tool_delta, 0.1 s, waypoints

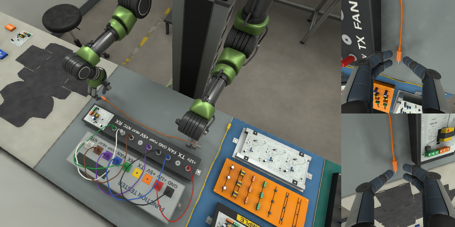R -347 748 452, -20 97 -12, -57 -21 -80, 20, tips 0 -19 146, 12 18 147, -12 18 146. L 95 757 218, 0 98 -20, 41 18 89, 21, tips 0 19 145, 12 -20 146, -12 -19 146. Base. Camera 796, -1 91 42, 100 1 0

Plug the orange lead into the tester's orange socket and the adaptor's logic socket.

R500500500500500500501t500500500i500500500m500500500 L500499500500500500487t500488495i500510497m500510496 B500500500
